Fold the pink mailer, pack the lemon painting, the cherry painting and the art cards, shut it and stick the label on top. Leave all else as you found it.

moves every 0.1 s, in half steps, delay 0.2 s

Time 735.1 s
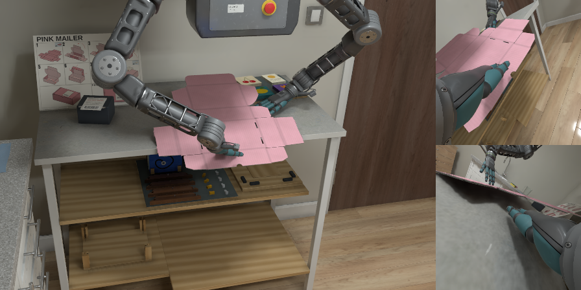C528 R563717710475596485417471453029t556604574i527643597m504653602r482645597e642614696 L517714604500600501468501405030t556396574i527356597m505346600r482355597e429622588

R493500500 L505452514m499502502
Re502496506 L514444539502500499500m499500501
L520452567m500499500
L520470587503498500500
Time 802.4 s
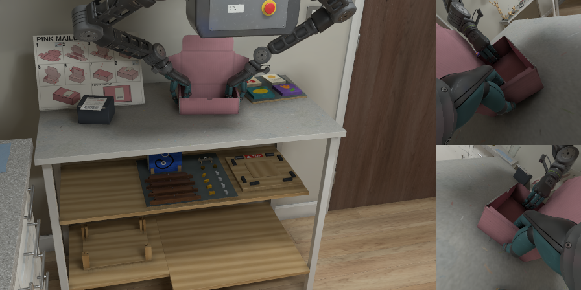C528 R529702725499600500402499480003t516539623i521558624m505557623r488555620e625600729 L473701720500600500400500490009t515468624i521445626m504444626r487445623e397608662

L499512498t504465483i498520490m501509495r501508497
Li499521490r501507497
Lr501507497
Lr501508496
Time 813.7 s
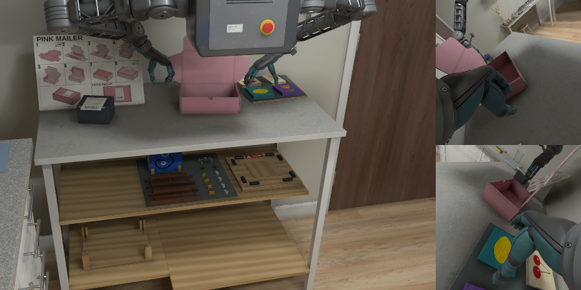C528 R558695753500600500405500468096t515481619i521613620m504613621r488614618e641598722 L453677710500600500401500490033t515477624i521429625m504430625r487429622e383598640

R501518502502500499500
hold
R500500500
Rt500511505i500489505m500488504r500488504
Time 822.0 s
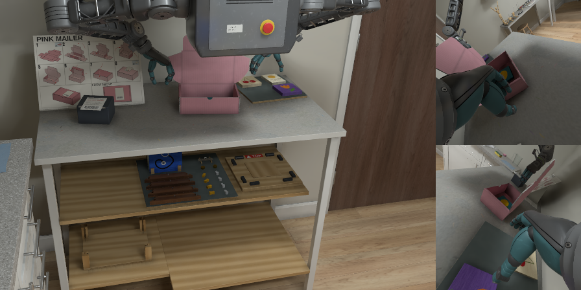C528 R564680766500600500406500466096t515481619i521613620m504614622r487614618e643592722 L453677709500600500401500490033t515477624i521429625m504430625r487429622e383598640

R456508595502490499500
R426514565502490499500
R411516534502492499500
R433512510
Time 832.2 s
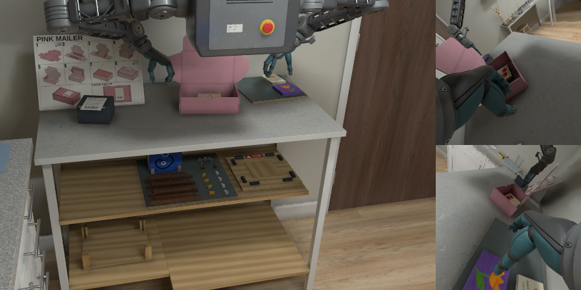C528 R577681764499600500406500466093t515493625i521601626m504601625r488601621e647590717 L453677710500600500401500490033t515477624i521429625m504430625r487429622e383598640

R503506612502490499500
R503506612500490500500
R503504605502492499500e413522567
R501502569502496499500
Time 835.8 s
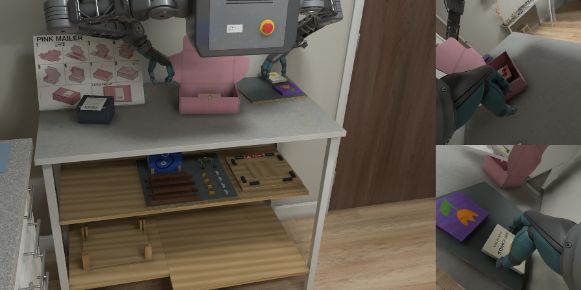C528 R578698798500600500410500457069t516504625i521588626m504589625r487588622e618605738 L453677709500600500401500490033t515477624i521429625m504430625r487429622e383598640

R500442497e531468492
R500466500e515482497
hold
hold
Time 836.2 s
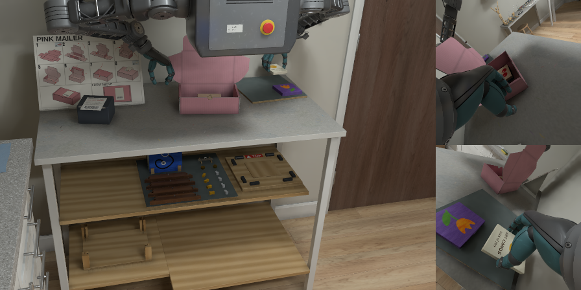C528 R578688798500600500410500457069t516504625i521588626m504589625r487588622e623599737 L453677710500600500401500490033t515477624i521429625m504430625r487429622e383598640

hold
hold
hold
R500496456
R498490410
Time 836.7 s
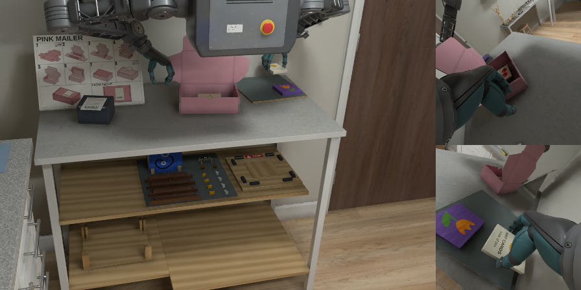C528 R578688798500600500410500457069t516504625i521588626m504589625r487588622e623599737 L453677710500600500401500490033t515477624i521429625m504430625r487429622e383598640

R501488380500504500500
R498488382500508500500e585468430
R498488382498512501500e573468431
R498488382498514501500
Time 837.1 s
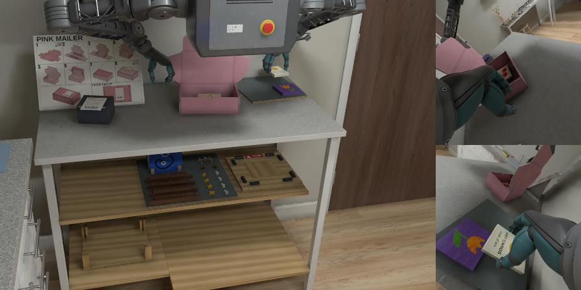C528 R577686778501600501409501459069t515504625i521588626m504588625r487588622e639594725 L453677710500600500401500490033t515477624i521429625m504430625r487429622e383598640

R496488384498516501500
R496488384498514501500
R498488382498514501500
R494486385498514501500
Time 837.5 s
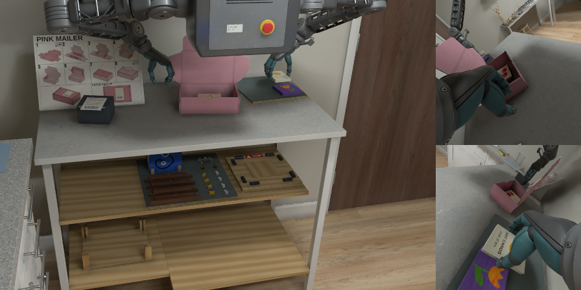C528 R577683755501600501405501469069t515504625i521588626m504588625r487588622e652589710 L453677710500600500401500490033t515477624i521429625m504430625r487429622e383598640

R481488387498516501500
R462488399498516501500t498520499i499491500m501493500r501496500
R433492425498514501500
R405494456500514500500
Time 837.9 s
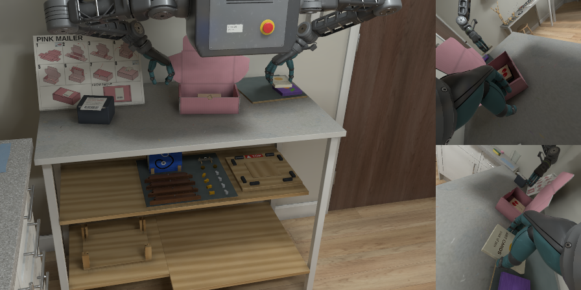C528 R574681733500600500402500480069t515504625i521588626m504589625r487588622e659585696 L453677709500600500401500490033t515477624i521429625m504430625r487429622e383598640

R387496479500514500500
R383496487500514500500e455528588
R384498491
R385498493500504500500
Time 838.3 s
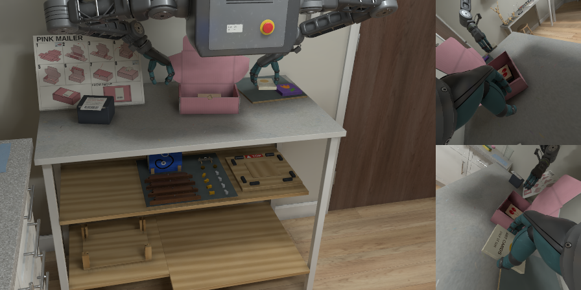C528 R553680726500600500401500489069t514504625i520588626m504589626r488588622e653590708 L453677709500600500401500490033t515477624i521429625m504430625r487429622e383598640

R386498490
R386498490
R384498491t501520499r500497500
R384498491
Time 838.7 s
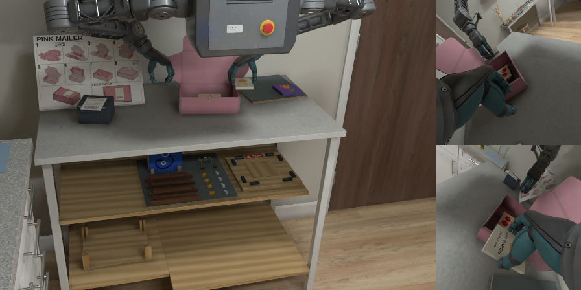C528 R530679724501600500400501490069t514504625i520588626m504589626r488588622e638598726 L453677710500600500401500490033t515477624i521429625m504430625r487429622e383598640

R387504492e396540557
R395518493e399540545
R424548494e421544524
R458574496501500502500e451548504
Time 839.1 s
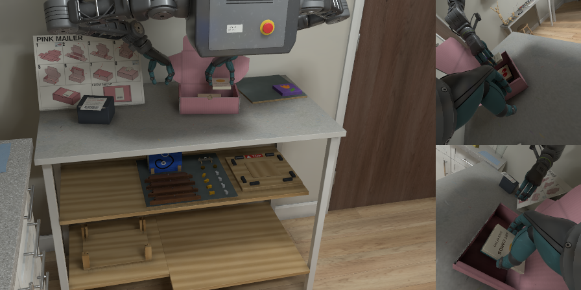C528 R507680722500600499400500491069t515504625i520589626m504589626r488588622e617606738 L453677710500600500401500490033t515477624i521429625m504430625r487429622e383598640

R487576500
R498560501503500500500t500515500i500493500m500494499
R503532500t500505500i500498500m500498500r500499500
Rt500499500i500501500m500501500r500501500
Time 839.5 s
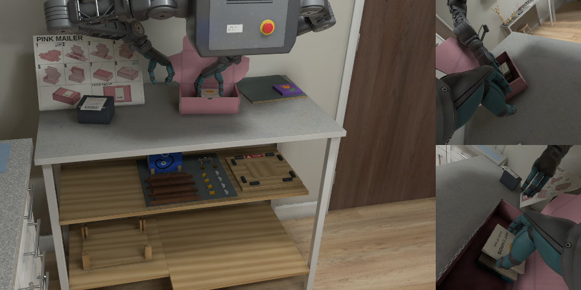C528 R502694721500600500400500491069t515504625i520589626m504589625r488588622e610614738 L453677710500600500401500490033t515477624i521429625m504430625r487429622e383598640

Rt500497500i500503500m500504500r500504500
Rt500496500i500505500m500505500r500505500
Rt500492500i500509500m500510500r500510500
Rt500494500i500507500m500511500r500508500
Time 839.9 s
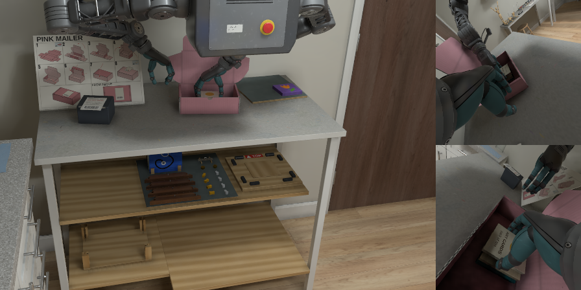C528 R502695721500600501400500491076t515501625i521592626m504591625r487592622e610615737 L453677710500600500401500490033t515477624i521429625m504430625r487429622e383598640

Rm500511500r500505500
hold
R500500500m500499500
Ri501500500m500496500
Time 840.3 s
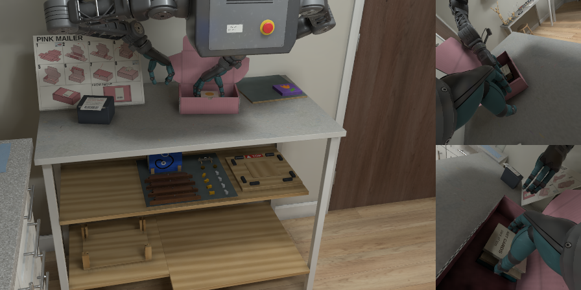C528 R502695721500600500400500491092t515495625i521599626m504603625r487599622e610615737 L453677710500600500401500490033t515477624i521429625m504430625r487429622e383598640

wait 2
R500500500
R500496500m500499500 L500496500
R500482500i500499500e498480501 L500482500e500484500
R500464500e498462501 L500464500e500466500
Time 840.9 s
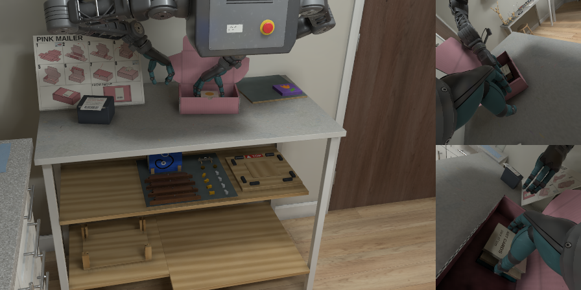C528 R502695721500600500400500491090t515495625i521599626m504600625r487599622e610615737 L453677710500600500401500490033t515477624i521429625m504430625r487429622e383598640

R498450501e500450500 L500450500e500452500
R500448500i500501500e500450500 L500448500e500450500
R500448500e500450500 L500448500e500450500
R500456500e500454500 L500456500e501454502
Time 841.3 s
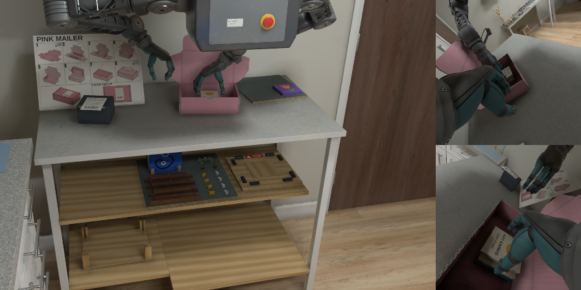C528 R502688721500600500400500491089t515495625i521598626m504599625r487599622e610606738 L453669709500600500401500490033t515477624i521429625m504430625r487429622e383589640

R500474500e497468500 L500474500e500468503
hold
hold
hold
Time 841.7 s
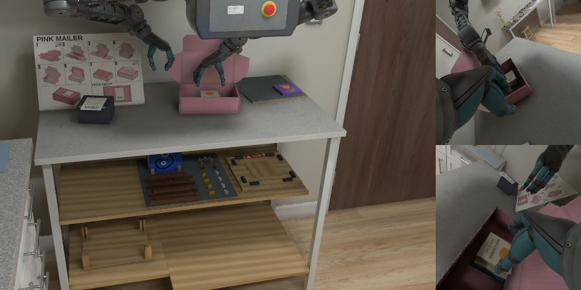C528 R502680721500600500400500491089t515495625i521599626m504599625r487599622e610600738 L453662710500600500401500490033t515477624i521429625m504430625r487429622e383583640

hold
hold
R511496494498516497500t500505500i500495500m500494500r500494500 L506504501498486504500t500506500i500494500m500494500r500494500
R523492488496530491500t500511500i500489500m500488500r500488500 L510510503495472506500t500511500i500489500m500489500r500489500
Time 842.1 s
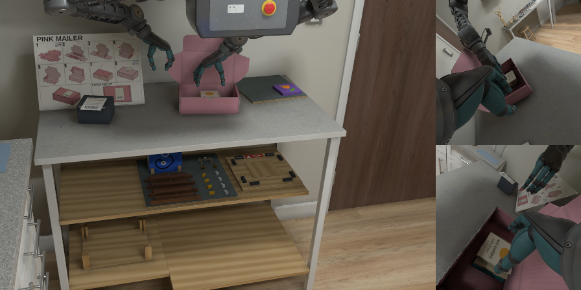C528 R502680721500600500400500491089t515495625i521599626m504599625r487599622e610600738 L453662710500600500401500490033t515477624i521429625m504430625r487429622e383583640

R533492483494540489500t500511500i500489500m500488500r500488500 L513512500493462508500
R531490485497540492500t499510499i500490499m500489500r500489500 L510512503495462506500m500494500
R535490484496540495500t499503500i500496500m500495500r500495500 L507512502496460505500
R538490484498540497500t500503500i500495500m500496500r500496500 L506512501497460502500
